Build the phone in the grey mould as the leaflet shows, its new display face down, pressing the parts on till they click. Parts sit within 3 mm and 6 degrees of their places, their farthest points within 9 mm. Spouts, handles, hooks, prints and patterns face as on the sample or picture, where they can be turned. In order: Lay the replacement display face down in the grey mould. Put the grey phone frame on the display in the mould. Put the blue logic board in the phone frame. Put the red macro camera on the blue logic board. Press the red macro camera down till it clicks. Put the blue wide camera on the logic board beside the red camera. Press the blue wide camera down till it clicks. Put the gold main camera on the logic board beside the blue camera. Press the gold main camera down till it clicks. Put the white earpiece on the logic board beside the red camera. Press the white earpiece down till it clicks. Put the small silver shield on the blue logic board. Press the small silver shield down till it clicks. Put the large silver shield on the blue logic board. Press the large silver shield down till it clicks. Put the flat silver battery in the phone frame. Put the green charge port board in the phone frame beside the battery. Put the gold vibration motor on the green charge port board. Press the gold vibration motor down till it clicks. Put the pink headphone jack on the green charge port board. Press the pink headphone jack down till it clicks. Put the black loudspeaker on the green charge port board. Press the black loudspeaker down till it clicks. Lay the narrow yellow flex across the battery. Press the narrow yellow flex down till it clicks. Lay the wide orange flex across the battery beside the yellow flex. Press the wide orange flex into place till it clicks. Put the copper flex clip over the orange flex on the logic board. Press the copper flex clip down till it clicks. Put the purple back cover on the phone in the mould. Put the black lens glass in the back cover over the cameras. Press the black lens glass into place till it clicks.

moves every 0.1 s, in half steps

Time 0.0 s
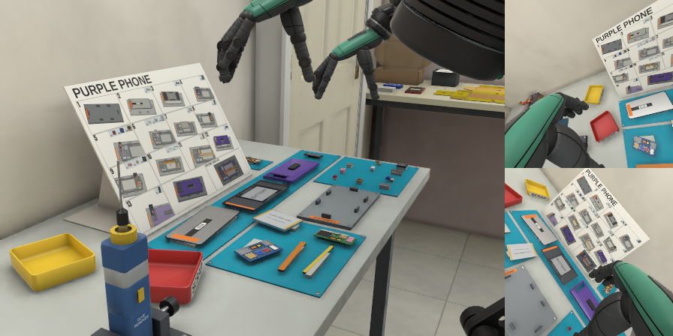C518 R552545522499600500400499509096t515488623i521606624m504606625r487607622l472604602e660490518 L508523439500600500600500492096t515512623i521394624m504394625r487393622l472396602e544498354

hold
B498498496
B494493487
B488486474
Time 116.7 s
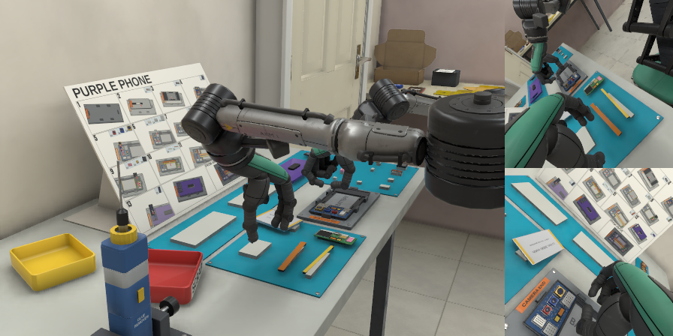C518 R542590501500600502407499536000t518535604i519558604m506543573r490540565l478539559e635558533 L508583435499600500434500425049t515485624i523421625m506421625r490460566l478461560e557532372

R551474585498460499500t500508497i501492497m500500499r500500499l500500499 L503498516
R555476592498460499500t499495503i499505504m500500502r500500501l500500501e586476573 L506496535
R556480595500458500500i499504502m500500501 L510498562
R558482597499458497500 L511502585
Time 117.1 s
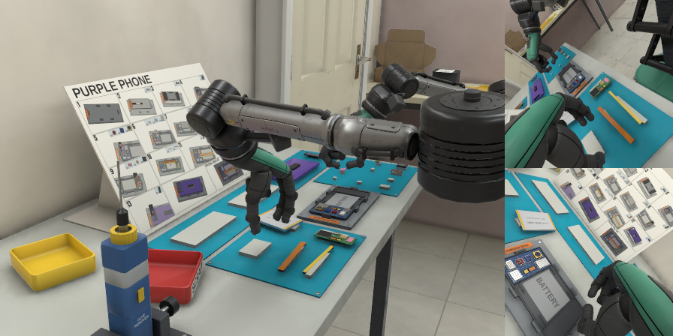C518 R551586517499600502401499512003t518534605i518560607m506543574r490540565l478539559e652554548 L509582441499600500434500425049t515485624i523421625m506421625r490460566l478461560e556532376

R556484595499460497500 L514506603e491500570
R556486597498460499500 L517510608e492498579
R556488597498458499500 L517514606
R558488596500458500500 L517520601
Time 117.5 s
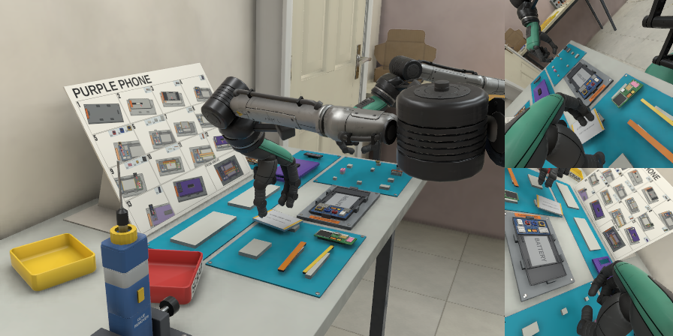C518 R564583539500600501402500480007t517531606i518563608m506543574r490540566l478539560e668549555 L513585465500600500434500425049t515485624i523421625m506421625r490460566l478461560e555533392

R558490596500458500500 L511524585
R556490595499460497500 L509526566
R555492592499458497500 L506526542
R551494585500458500500 L504522522
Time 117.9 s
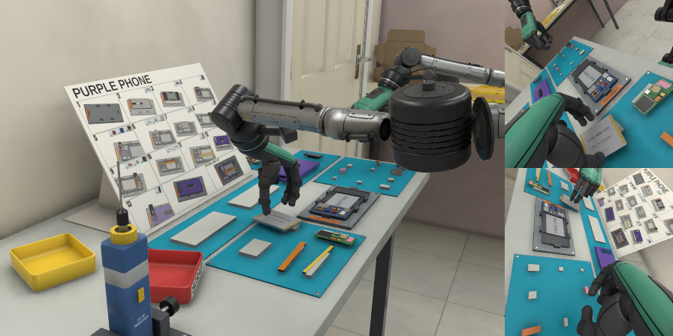C518 R575581558500600501412500453007t517531606i518563608m506543574r490540566l478539560e676545557 L514590477500600500434500425049t515485624i523421625m506421625r490460566l478461560e557535406

R546500575500458500500 L500514506
R535502561500460500500
R524504543501466498500 L500500500
R515506526501476498500
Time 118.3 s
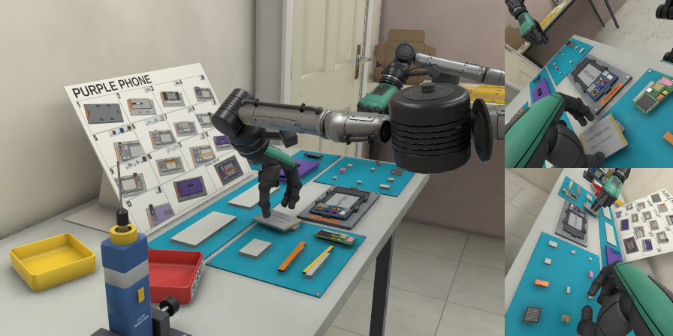C518 R582582569500600500426500433007t517531606i518563608m506543574r490540566l478539560e674545558 L514591478499600500434500425049t515485624i523421625m506421625r490460566l478461560e557536407

R509506511501486498500
R503502503
hold
hold
hold
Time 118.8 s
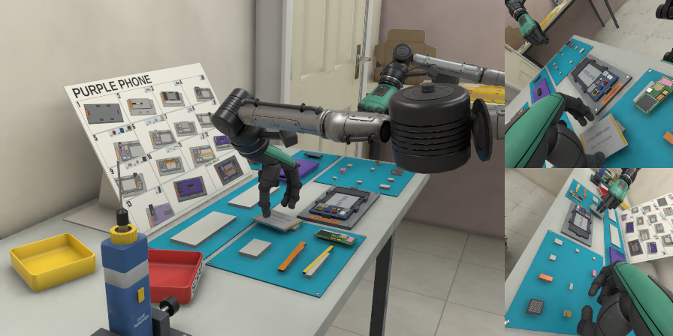C518 R583582570500600501429501430007t517531606i518563608m506543574r490540566l478539560e673545557 L514591478499600500434500425049t515485624i523421625m506421625r490460566l478461560e557536407

L501506498
L501512498
L503514499
L502512501
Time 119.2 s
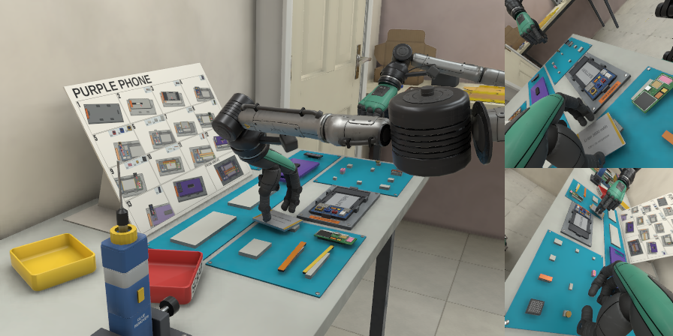C518 R583582570500600501429501430007t517531606i518563608m506543574r490540566l478539560e673545557 L515593478499600500434500425049t515485624i523421625m506421625r490460566l478461560e558536407

L500508500
L500506500
hold
L501502498
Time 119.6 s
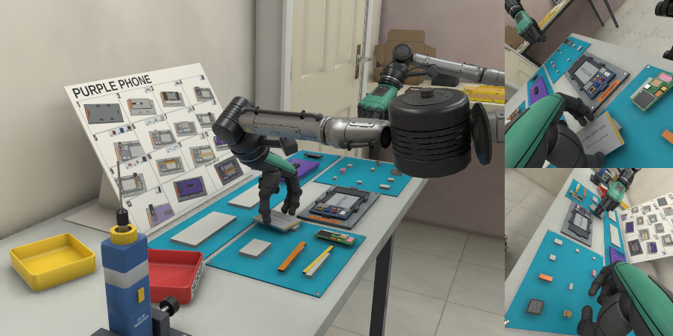C518 R583582570500600501429501430007t517531606i518563608m506543574r490540566l478539560e673545557 L515595478499600500434500425049t515485624i523421625m506421625r490460566l478461560e558537408

Lt500497500i500503500m500502500
Lt500495500i500505500m500504500
Lm500504500
Lt500496500i500499500m500504500
L500502500t500501500m500504500
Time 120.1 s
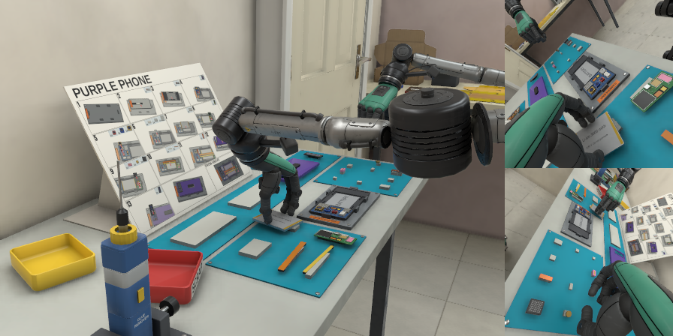C518 R583582570500600501429501430007t517531606i518563608m506543574r490540566l478539560e673545557 L515595478499600500434500425043t515482624i523425625m506424625r490460566l478461560e558537408

Lt500497500i500502500m500501500l501500499
Lt501490499i500507499m500504499r500500498l501500498
Lt501483497i499510498m500507498r500500497l501500497
Lt501483497m500508498
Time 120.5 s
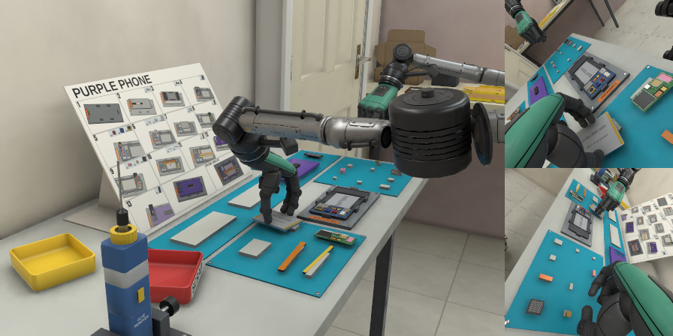C518 R583582570500600501429501430007t517531606i518563608m506543574r490540566l478539560e673545557 L515594478499600500434500425041t515482624i524427625m506424625r490460564l479461558e558537408

Lt501483497i499507499r500500497l501500497
Lr500500497
Ll500500498
Lr500500497l500500498
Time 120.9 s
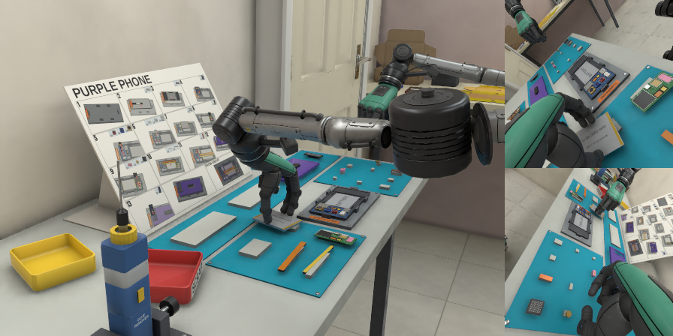C518 R583582570500600501429501430007t517531606i518563608m506543574r490540566l478539560e673545557 L515594478499600500434500425041t514482624i523427625m506424625r490460560l479461555e558537408

hold
L500500500499496497500r500499497l500499498
L502496501498490499500
L505490504500482500500
L509484505502470501500r499499498l500499498e487492440
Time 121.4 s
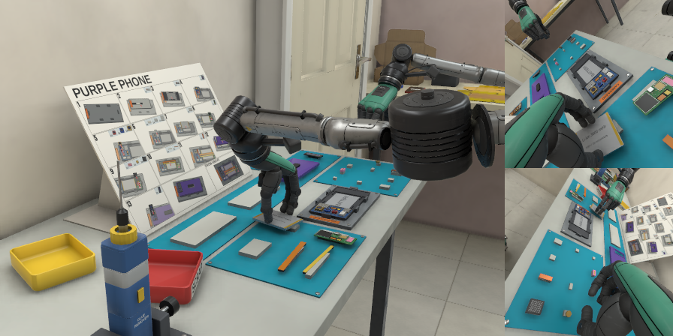C518 R583582570500600501429501430007t517531606i518563608m506543574r490540566l478539560e673545557 L515594478500600499438499422041t514482624i523427625m506424625r491459558l479460553e557537404

L516480509502462501500
L523480513500460500500
L531482522500460500500r500498499l500499499
L535484528500460500500
